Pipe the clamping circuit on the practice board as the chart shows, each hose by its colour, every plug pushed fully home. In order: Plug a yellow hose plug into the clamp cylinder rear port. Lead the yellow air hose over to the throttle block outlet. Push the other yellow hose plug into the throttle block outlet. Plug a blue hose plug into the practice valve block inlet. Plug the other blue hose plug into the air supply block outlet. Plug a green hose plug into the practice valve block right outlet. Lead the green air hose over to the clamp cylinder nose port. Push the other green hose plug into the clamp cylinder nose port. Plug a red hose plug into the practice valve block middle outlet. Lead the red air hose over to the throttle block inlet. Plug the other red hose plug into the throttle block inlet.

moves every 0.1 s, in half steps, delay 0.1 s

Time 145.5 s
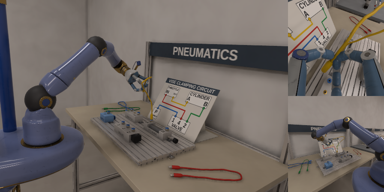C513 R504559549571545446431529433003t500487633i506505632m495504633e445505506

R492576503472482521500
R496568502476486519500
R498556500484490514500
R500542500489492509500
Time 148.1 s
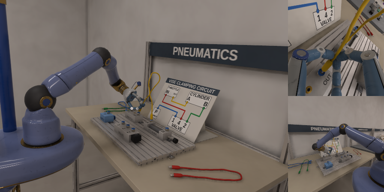C513 R503586549571545446440500420003t500487633i506506632m495505633e449517513

R479500523t500509494i491493493m510493491
R480502520t500510494i490493492m511492490
R484502514t500511493i489492491m512491489
R489504505i489492490m513491488
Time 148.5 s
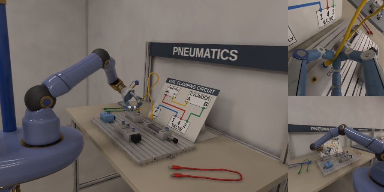C513 R499585553571545446440500420002t500488633i506505632m495504633e448519515

R494508501
R498512498
R500512498
R502512500
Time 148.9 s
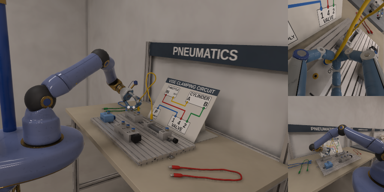C513 R498586553571545447440501420001t500488632i506505632m495504632e447519516

hold
hold
hold
R506510497
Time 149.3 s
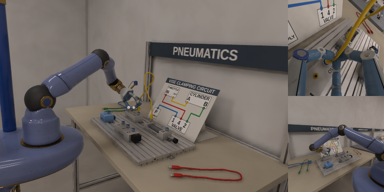C513 R498586554571545447440501420001t500488631i506505631m495504632e447519516

R511510495
R513510492
R507508493m512491490
hold
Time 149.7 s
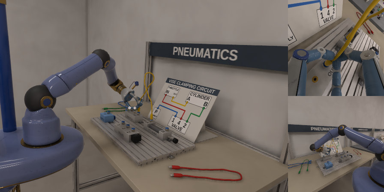C513 R499587552571545447440500420001t500488632i506505631m495504632e448519515

R502508500
hold
R500506502
hold
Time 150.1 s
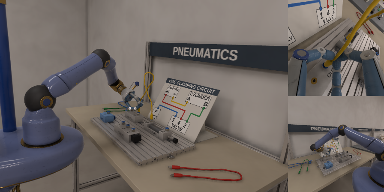C513 R500587552571545447440501420001t500488632i506504631m495504632e448519515

hold
R500502500
R500500500500500502500t500505496i495496494m506495493
R500502502507500511500t500497499i505502499m495502498
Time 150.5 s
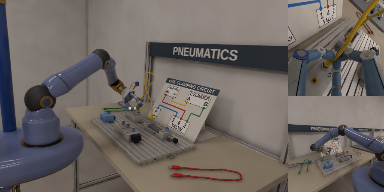C513 R500587552571545447440500420001t500488632i506504631m495504632e448519515

R500502502515500522500t500491501i512506502m487506501
R500504502519500528500t500490502i513506503m485506502
R498504502522500530500t500491502i510505503m485506503
R498502502522500530500t500496500m490504501
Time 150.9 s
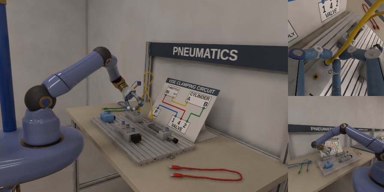C513 R500588553565559451440500420018t500481632i514509632m487509632e450516511

R500500502522500530500t500499500m497501500e527484458
R500500502522502530500t500501500m501500500
R500502502522502530500m503499500
R500502502523500527500
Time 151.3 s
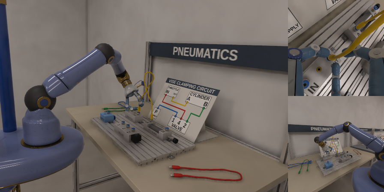C513 R499589554550577462440499420030t500477633i519511633m479512633e455512503

R500502502523500527500
R500502502522500530500i500500499
R500502502519500528500
R502502500512500517500
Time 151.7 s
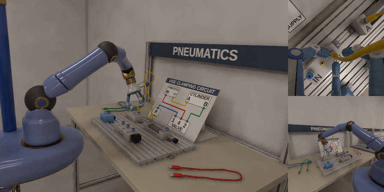C513 R498590554533591475440500420028t500478633i519511633m481511633e460510494

hold
R500500500502500502500
hold
hold
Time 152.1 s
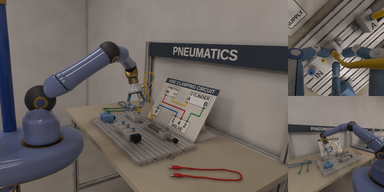C513 R498590555526595480440500420028t500478633i519511632m481511633e462510491

Rt500503500i498499500m502499500
R498500498t500505500i496498500m504497500
Rm504497500
Rt500504500i496498500m504497500
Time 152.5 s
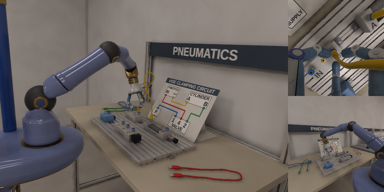C513 R498590554526595481440500420022t500482633i517510632m483510633e462510491

Rt500504500i496498500m505498500
Ri496498500m505498500
Rt500504500i496498500m505498500
Rt500504500i496498500m505497500
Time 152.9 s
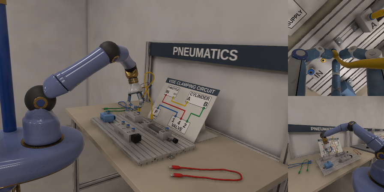C513 R498590554526595481440500420012t500486633i513508632m488507633e462510491

Rt500504500i496498500m504497500
Rt500501499i499499499m501499499
Rt500508494i490494492m511493491
Rt500515488i481489483m519489482
Rt500520485i476486478m524486476
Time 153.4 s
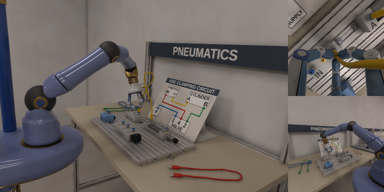C513 R498590555526595481440500420009t500487633i511507633m490506633e462510491

R500502498
R500506498t500518486i479487480m523486478
R500514498t500519485i478487479m523486477
R500522498t500519484i477486477m524486476
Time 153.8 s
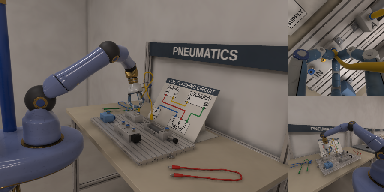C513 R498590555526595481440500420008t500488634i511506633m490506633e462510491

R502528498
R502534498i477486478
R502532498
R502534498
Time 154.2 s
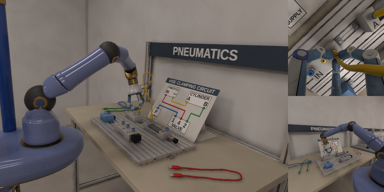C513 R498592555527595481440501420008t500487633i511506632m490506633e462510491

hold
R502528498
R504518498m523486480
R504508498
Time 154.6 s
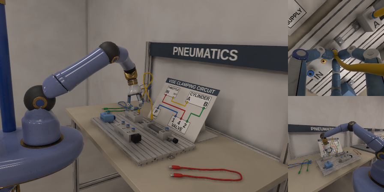C513 R497592555527594481440501420009t500487633i512506631m491506631e462510491

R504500498
R504496498
R504494498
Rm523487477
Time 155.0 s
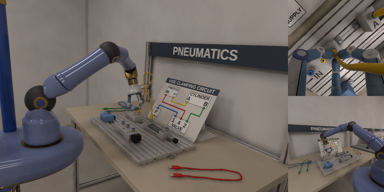C513 R497592555526595481440500420008t500487634i512506633m491505632e462510491

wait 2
Rt500518485i478488479m521488479
Rt500508492i489494489m510494489
Rt500495499i503502498m496503498
Rt500491499i508505500m490506500
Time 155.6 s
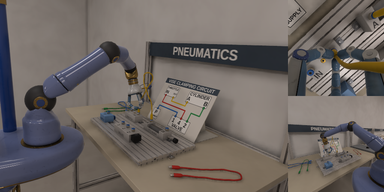C513 R498591555526595481440500420008t500487634i511506633m490505632e462510491

Rt500490500i510506501m489507501
Rt500493500
Rt500498499i503502500m497502500
hold
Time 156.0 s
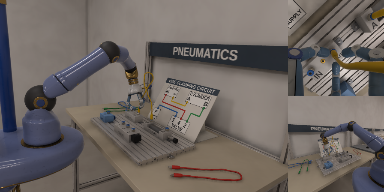C513 R498591554526595481440500420029t500477633i519511633m480511633e462510491

R492498501t500501500m501500500
R480496502
R466492502e494490499
R452488504e490486497
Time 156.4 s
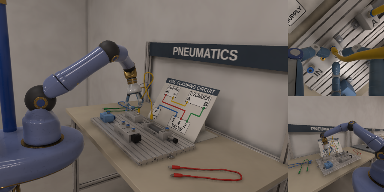C513 R495590555526595481440500420029t500478633i519511632m481511633e462509491

R442478505e482478500
R434464506e476472501
R444442505500504500500
R468414504502508500500
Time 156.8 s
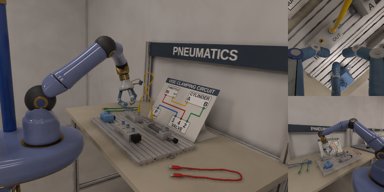C513 R483585556526595481440501420028t500478633i519511632m481511633e458505490

R488390501504516498500
R498380500508522497500
R500382498518528496500
R502388498528534495500
